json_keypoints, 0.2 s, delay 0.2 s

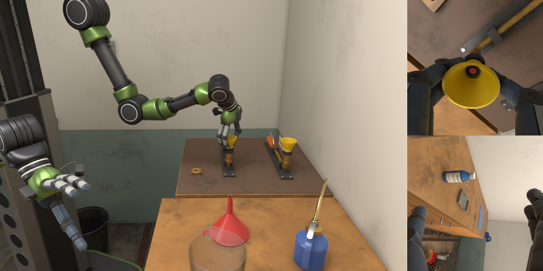R 487 -341 235, 93 -27 -24, 23 -7 97, 126, tips 0 -75 146, 12 74 147, -12 74 147. L 576 324 128, -1 -4 -100, 40 92 -4, 22, tips 0 19 145, 12 -21 146, -12 -21 146. Base. Camera 876 -668 582, -35 86 -38, 93 38 -1
{"right": {"points": [374.8, -309.4, 263.5, 469.8, -336.5, 163.7, 503.7, -346.3, 305.4], "thumb": [0.0, -74.9, 145.6], "index": [11.5, 73.7, 146.7], "middle": [-11.5, 73.7, 146.7]}, "left": {"points": [577.6, 329.1, 248.1, 584.8, 343.7, 127.4, 568.1, 305.1, 129.0], "thumb": [0.0, 18.6, 144.6], "index": [11.5, -20.5, 146.3], "middle": [-11.5, -20.5, 146.2]}, "base": [0.0, 0.0, 0.000]}

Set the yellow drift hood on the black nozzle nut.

{"right": {"points": [374.9, -309.7, 263.2, 470.2, -336.5, 163.5, 503.7, -346.8, 305.3], "thumb": [0.0, -74.8, 145.6], "index": [11.5, 73.6, 146.8], "middle": [-11.5, 73.6, 146.8]}, "left": {"points": [576.9, 327.7, 242.8, 581.8, 336.6, 122.5, 571.1, 311.7, 123.3], "thumb": [0.0, 12.3, 142.6], "index": [11.5, -14.6, 144.7], "middle": [-11.5, -13.7, 144.3]}, "base": [0.0, -0.1, 0.000]}
